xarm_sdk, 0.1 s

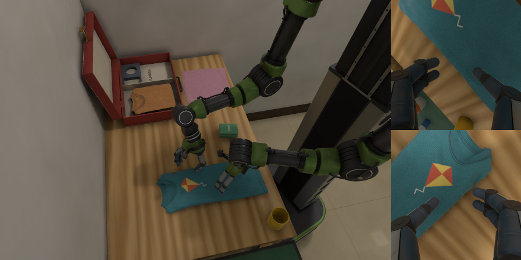R 505 -182 79, 30 9 -95, 56 -82 10, 54, tips 0 -36 145, 12 35 146, -12 35 146. L 420 -35 83, 37 4 -93, -87 -32 -37, 54, tips 0 36 145, 12 -35 146, -12 -35 146. Base. Camera 756 299 1050, -30 -51 -80, -87 50 1
right.set_servo_cartesian([505.2, -181.6, 78.6, 174.3, -17.2, 36.1])
right.set_gripper_position(367)
right.move_thumb(0.0, -36.3, 145.4)
right.move_index(11.5, 35.1, 146.3)
right.move_middle(-11.5, 35.4, 146.4)
left.set_servo_cartesian([420.3, -35.3, 83.2, -158.4, -4.8, -71.5])
left.set_gripper_position(365)
left.move_thumb(0.0, 36.3, 145.4)
left.move_index(11.5, -34.9, 146.2)
left.move_middle(-11.5, -35.0, 146.4)
base.move(0.0, 0.0, 0.0)

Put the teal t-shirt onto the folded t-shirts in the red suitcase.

right.set_servo_cartesian([481.5, -170.4, 74.9, 170.8, -18.1, 48.1])
right.set_gripper_position(379)
right.move_thumb(0.0, -37.3, 145.4)
right.move_index(11.5, 35.9, 146.3)
right.move_middle(-11.5, 35.7, 146.4)
left.set_servo_cartesian([441.2, -24.0, 76.5, -160.6, -6.1, -83.7])
left.set_gripper_position(381)
left.move_thumb(0.0, 37.3, 145.4)
left.move_index(11.5, -36.9, 146.2)
left.move_middle(-11.5, -37.1, 146.4)
base.move(0.2, 0.0, 0.0)
